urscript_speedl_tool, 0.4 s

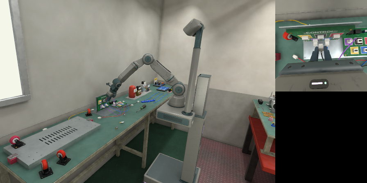R -263 539 1496, -42 88 24, 47 -1 88, 18. Base. Camera 658, 2 28 96, 100 -6 0

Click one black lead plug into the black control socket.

speedl(in_tool([0.005, -0.001, 0.010, 0.00, 0.00, 0.00]), a=5)
rq_move(255)
set_base([0.000, 0.000, 0.000])
